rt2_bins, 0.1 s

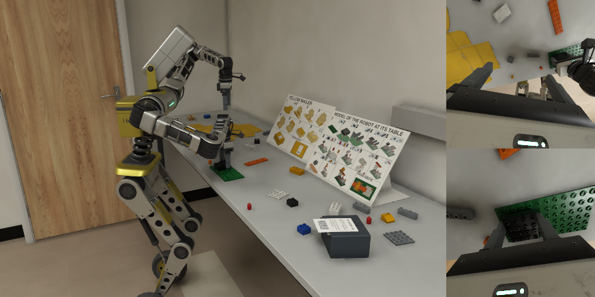R 344 15 28, 0 1 -100, 49 -87 -1, 62. L 341 215 267, 0 0 -100, 0 -100 0, 110. Base. Camera 550 -1600 644, -12 94 -32, 99 12 -4

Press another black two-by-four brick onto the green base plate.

0 128 128 126 128 128 128 133 128 128 128 128 128 128 0 128 128 128
